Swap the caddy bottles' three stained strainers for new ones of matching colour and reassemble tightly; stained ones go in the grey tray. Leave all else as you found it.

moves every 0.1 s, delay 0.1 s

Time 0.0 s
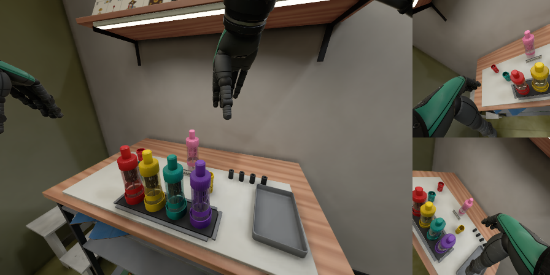C523 R507516321499600500494500600096t515488623i521606624m504606625r487607622l472604602e584500271 L402524321500600500506500400096t515512623i521394624m504394625r487393622l472396602e376530237 E496512

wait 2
R500501500e501498500 L500501500e499498498
Re502495499 Le499495495
Re503491498 L500500500e498491492
Re504490497 Le498490491
R500501500e504488497 Le498487490
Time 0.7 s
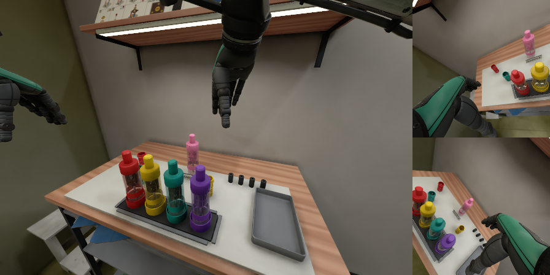C522 R506520323499600500494500600096t515488623i521606624m504606625r487607622l472604602e584503272 L402528323500600500506500400096t515512623i521394624m504394625r487393622l472396602e376533238 E496512

Re505487497 Le498486489
Re505485496 Le498484488
Re504485496 Le498484488
Re504486497 Le498485490
R500500500e504485497 Le498484490
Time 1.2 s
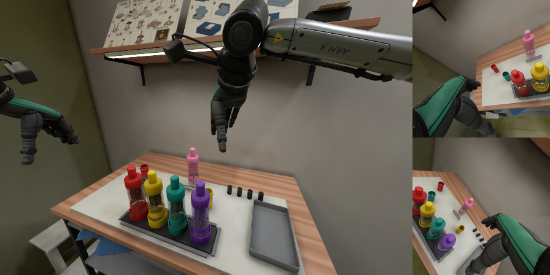C519 R506534329499600500494500600096t515488623i521606624m504606625r487607622l472604602e586508276 L402542329500600500506500400096t515512623i521394624m504394625r487393622l472396602e374537237 E496512

R501499500e504484497 Le499482490
Re503486498 L500500500e499483490
Re502488498 Le499486492
R500500500e501490498 L500499500e499489494
Re501492499 Le500492496
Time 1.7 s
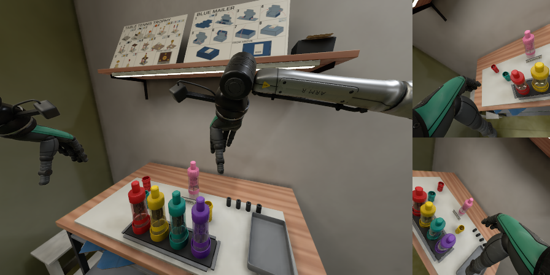C517 R506545334499600500494500600096t515488623i521606624m504606625r487607622l472604602e588512279 L401553333500600500506500400096t515512623i521394624m504394625r487393622l472396602e373540237 E496512

hold
hold
hold
hold
hold
hold
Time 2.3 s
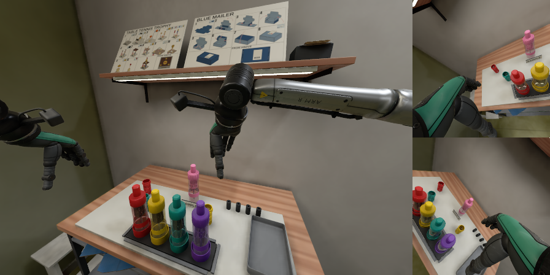C516 R506547334499600500494500600096t515488623i521606624m504606625r487607622l472604602e588513280 L401555334500600500506500400096t515512623i521394624m504394625r487393622l472396602e373541237 E496512

B501504497
B502512491
B504523482
B507533474
B509542467
B510549462
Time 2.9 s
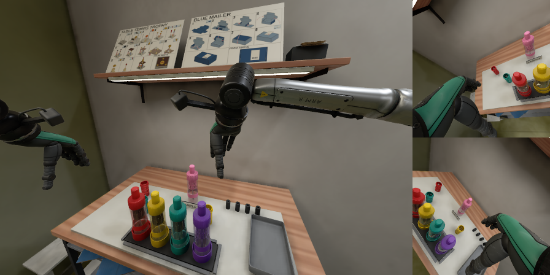C516 R506547334499600500494500600096t515488623i521606624m504606625r487607622l472604602e585513279 L401554334500600500506500400096t515512623i521394624m504394625r487393622l472396602e370541240 E496512

B512554458
B513558454
B514560452
B513560452
B513559454
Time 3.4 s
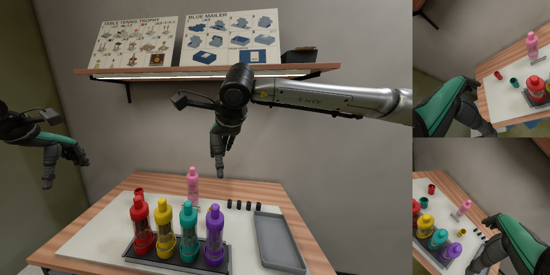C516 R506547334499600500494500600096t515488623i521606624m504606625r487607622l472604602e586513279 L401555334500600500506500400096t515512623i521394624m504394625r487393622l472396602e370541240 E496512

B512555457
B511550461
B509542466
B507534473
B505525480
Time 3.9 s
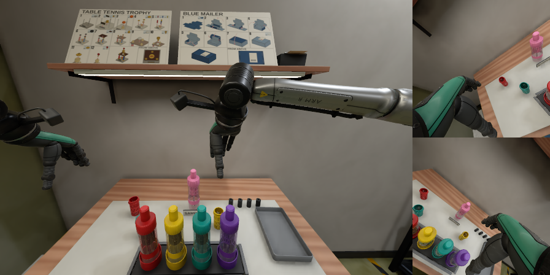C516 R506547334500600500494500600096t515488623i521606624m504606625r487607622l472604602e589513280 L401555334500600500506500400096t515512623i521394624m504394625r487393622l472396602e374541237 E496512

B503515489
R503499499
hold
hold
hold
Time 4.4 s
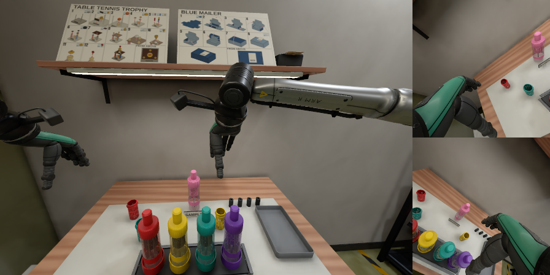C516 R506547334500600500494500600096t515488623i521606624m504606625r487607622l472604602e588513280 L401555334500600500506500400096t515512623i521394624m504394625r487393622l472396602e373541237 E496512

hold
hold
hold
hold
hold
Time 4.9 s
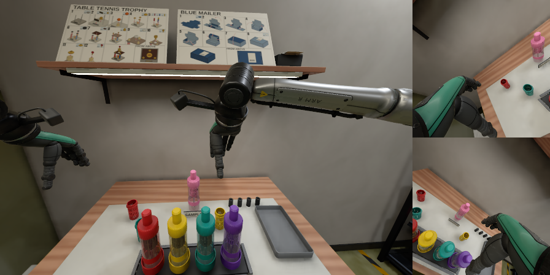C516 R506547334500600500494500600096t515488623i521606624m504606625r487607622l472604602e588513280 L401555334500600500506500400096t515512623i521394624m504394625r487393622l472396602e373541237 E496512

E501506
E504526
E508556
E512582
E513591
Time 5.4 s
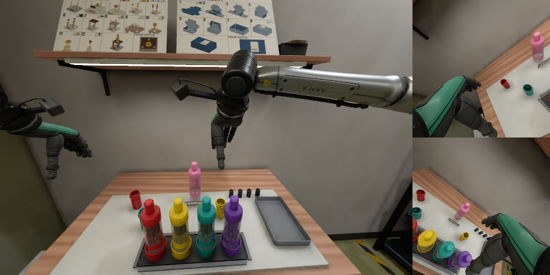C524 R508543334499600500496500600096t515488623i521606624m504606625r487607622l472604602e589509278 L403551336500600500505500400096t515512623i521394624m504394625r487393622l472396602e373537239 E497520

E511577
hold
hold
hold
hold
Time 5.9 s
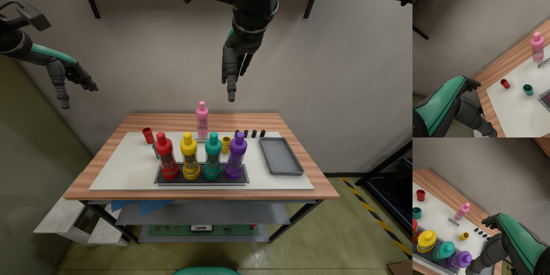C541 R513535335499600500500500600096t515488623i521606624m504606625r487607622l472604602e591501276 L408543341500600500500500400096t515512623i521394624m504394625r487393622l472396602e374529246 E500537

hold
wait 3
Li501500500r500505501
Lm501500500r500528499l501515506
Li502500500m502500500r501560478l505546502
Lr502559452l507563478
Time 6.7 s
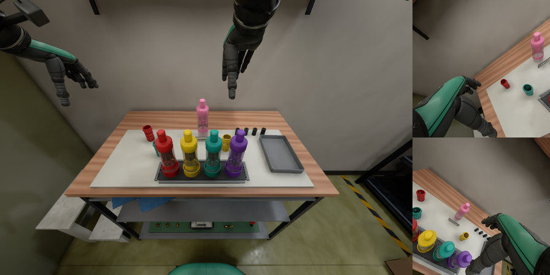C542 R513535335499600500500500600096t515488623i521606624m504606625r487607622l472604602e591501276 L408543342500600500500500400096t515512623i522394624m504394625r487411622l473404606e374529247 E500538

Lr504535447l506548454
Ll503520458
Lr500500488l500500479
Lr500500497l500498494
Ll500499497
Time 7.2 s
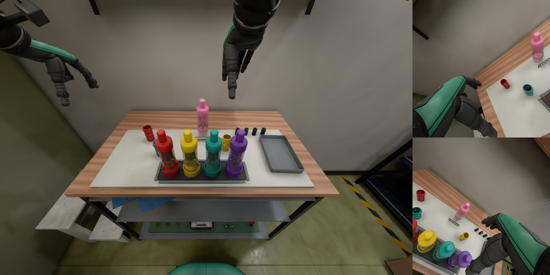C542 R513535335499600500500500600096t515488623i521606624m504606625r487607622l472604602e591501276 L408543342500600500500500400096t515512623i523394624m506394625r490460567l478461562e374529247 E500538

Ri501500500r500495501 Ll501500498
Rm501500500r500472499l501485506
Ri502500500m502500500r501440477l505454502 Ll501500499
Rr502441452l507437478
Rr505466447l506452454
Rr503492467l504481457
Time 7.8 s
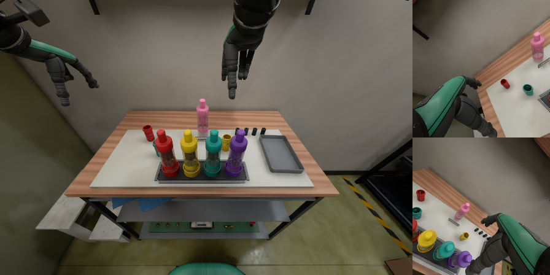C542 R513535335499600500500500600096t515488623i523605624m506606625r490542588l476547595e591501276 L408543342500600500500500400096t515512623i523394624m506394625r490460566l479461560e374529247 E500538

Rr500499492
Rr500500498l501500495
R497503497498500503500t500504501i501493501m500496500r499500498l501500498 L500500500500505500500t500496501i501507501m500504500
R490512490494501512500t500510501i501487501m500490500 L500500500500516500500t500490501i501513501m500510500
R484521483489502521500t500511501i500487501m500488500l500501498 L500500500500529500500t500489501i500514501m500512500
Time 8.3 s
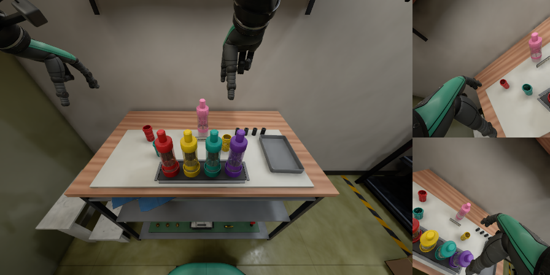C542 R511537334492600496500504600093t515492624i524598625m506602625r490540567l479539560e592502276 L408543342500600500490500400093t515508624i524402625m506398625r490460566l479461560e374529246 E500538

R480526479485503527500t500506500i500495500m500489500 L500499500500542500500t500488500i500505500m500512500
R479527477482504529500t500505500i500497500m500495500 L501498500501547500500t500495500i500504500m500505500
R480527475481506530500i500499500m500499500 L500499500501542500500i500499500m501500500
R483525475479508529500t500512501i500494500m500496500r500501498l500500499 L505500500500533500500t500494501i500504500m500503500r500499499l500500499
R487523476478509527500t500502500i500499500m500499500r500501500l501500500e519528491 L517502498500523500500t500498500i500501500m500501500r500499500l500501500
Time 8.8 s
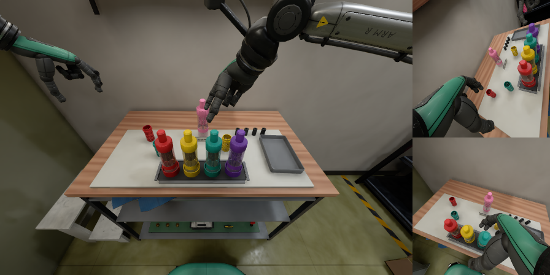C542 R500549322449582473500531595076t515501624i524591626m506593625r490540566l479539560e601514276 L409543342500600500432500427075t515498624i524409626m506407625r490460566l479461560e375530250 E500538

R489522478477510525500l501500500e518526489 L529504497500517500500t500496500m500502500e505499511
R491522478475512524500r500500501l500500501e517526488 L538506496500517500500t500490500i500504500m500505500r500500498l500500498e505497511
R492521479474512523500e516525487 L543506496500519500500t500501500i500500499m500501500r500501500l500499500
R493521481474513521500i500501500 L544508496500520500500i500499500r500500501
R493521482474513520500 L544508496500520500500i500498500l500500501
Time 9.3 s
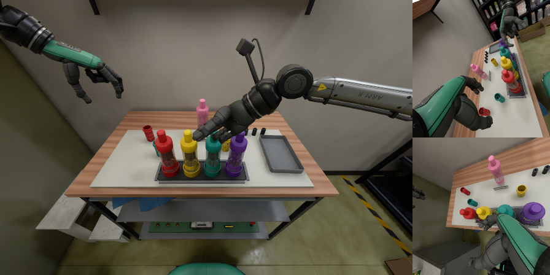C542 R492559309413531462495571570073t515503624i524590626m506591625r490540566l478539560e611531269 L428546340500600500409500459067t515493625i524411625m506411625r490460566l479461559e380529260 E500538

R493521483473513519500 L544508496500520500500
R493519484472513518500 L544507496500520500500
R494518485472513517500 L544507496500520500500
R495518486472514516500 L545507496500520500500
R496518488471514516500 L545507496500520499500e522499525
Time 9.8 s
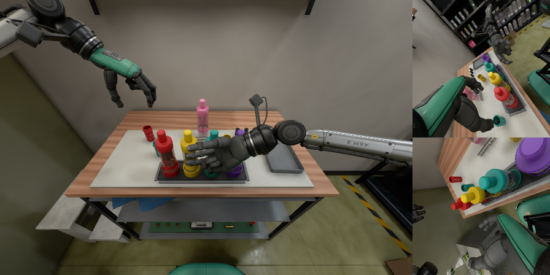C542 R489567302403489478482592535073t515503624i524591626m506591625r490540566l478539560e615540264 L449550338499600500400500491070t515496625i524411625m506411625r490460566l478461559e386530269 E500538

R496517491471514516500 L544507496500520499500
R496516493471514515500 L544507496500520500500
R497514495472514514500 L544507496500519500500
R498515496472514515500 L544507496500520500500
R499516498472515515500 L544507496500520500500e535499522
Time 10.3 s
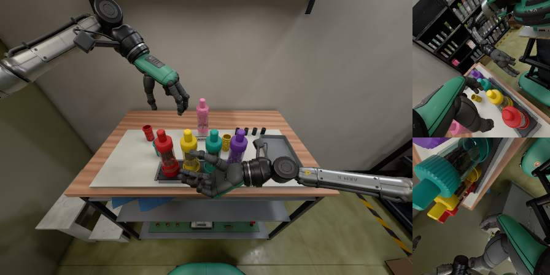C542 R487575300411459521456589489073t515503624i524591626m506591625r490540566l478539560e616554258 L475554335500600500405500530070t515496625i524411625m506411625r490460566l478461559e403531285 E500538

R500516500472516515500 L545507496500520500500e538497520
R501515502472516515500 L545507496500520500500
R502515504472516515500 L543509495500520500500
R504517506473517515500 L540513496501518499500
R505517507473517515500 L534520497501515499500
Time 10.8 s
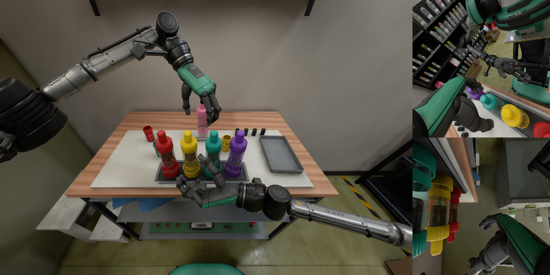C542 R489583303433459562431565468073t515503624i524591626m506591625r490540566l478539560e614570249 L496559334500600500420500559070t515496625i524411625m506411625r490460566l478461559e420531293 E500538

R507518509474518515500 L525528498500511500500
R509519511474519515500 L513533499500506500500e511511503
R512520513475520516500 L504531500
R514521514475520516500 L500523500
R516521514476520516500 L499513500
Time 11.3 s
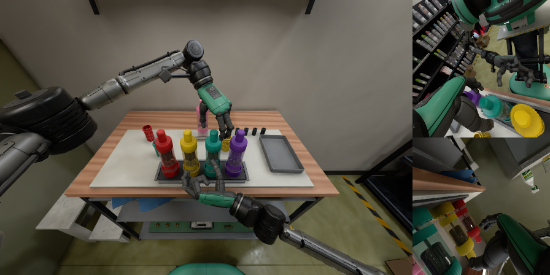C542 R496595311472486595406523476073t515503624i524591626m506591625r490540566l478539560e603590225 L505573333500600500428500570070t515496625i524411625m506411625r490460566l478461559e431537296 E500538

R517520514478520515500 L499506500
R516518514482518513500 L500502500
R512514517488513509500
R507510519493507505500
R503505519497503502500
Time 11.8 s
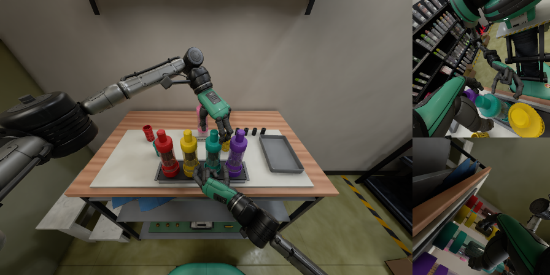C542 R505604319499511599400500499073t515503624i524591626m506591625r490540566l478539560e591599216 L505575333500600500428500570070t515496625i524411625m506411625r490460566l478461559e430538296 E500538

R500502514
R499500507
hold
hold
hold
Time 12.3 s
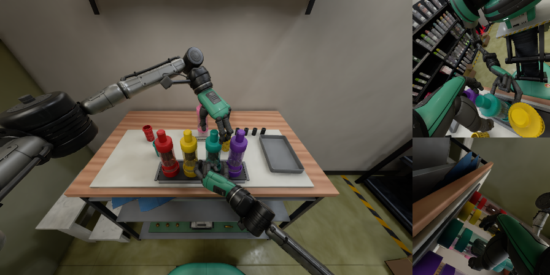C542 R505605323500512599400500500073t515503624i524591626m506591625r490540566l478539560e590599219 L505575333500600500428500570070t515496625i524411625m506411625r490460566l478461559e430538296 E500538

hold
R502504509 L500506499
R503508517t500503500i500498500m501497500 L499512497
R502507520t500506500i500496500m501495500 L499516497
R500503516i500496500m500495500 L500516499t500498500i500503500m500503500
R500500509t500505500i500496500m500495500 L500512500t500496500i500505500m500505500
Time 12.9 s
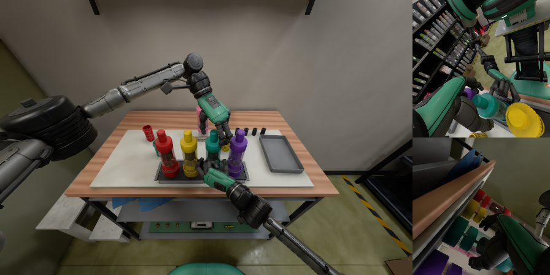C542 R505608329500512599400500500067t515506624i524588626m507588625r490540566l478539560e590600224 L505580332500600500428500570070t515496625i524411625m506411625r490460566l478461559e429541295 E500538

Rt500505500i500496500m500495500 L500508499t500496500i500505500m500505500
Rt500505500i500496500m500495500 L500504499t500496500i500505500m500505500
Rt500505500i500495500m500495500 Lt500496500i500505500m500505500
Rt500504500i500495500m500495500 Lt500496500i500505500m500505500
Rt500499500i500495500m500500499 Lt500496500i500505500m500499500
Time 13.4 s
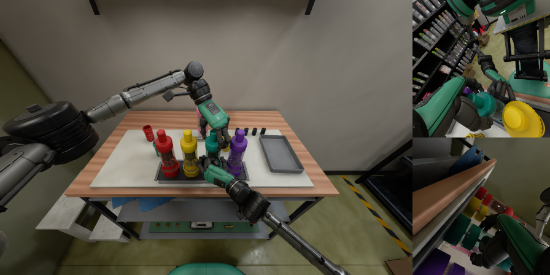C542 R505608331499512599400500499055t515512624i524582626m506582626r490540566l478539560e590600225 L505583332500600500428500570057t515490625i524419625m506417625r490460566l478461559e429542295 E500538

R500500500t501515498i499493499m500492498r500500498l501500499 Lt500496500i500505500
Rt502532493i499486498m499485496r500500497l501500497 L500500500500497501500t500494500i500503500m500504500r500500499
Rt504545486i498479496m499478494 L500500500500483501500t501477496i499511498m500513497r500500497l501500498e483498496
Rt504543486r500500497l501500497 L500500500500467500500t503462490i498520496m500521495
Rt504544485i498477495m500477493r500500497l501500497 L499500500500453500500t505457486i497522495m499522493r500500497l501500497
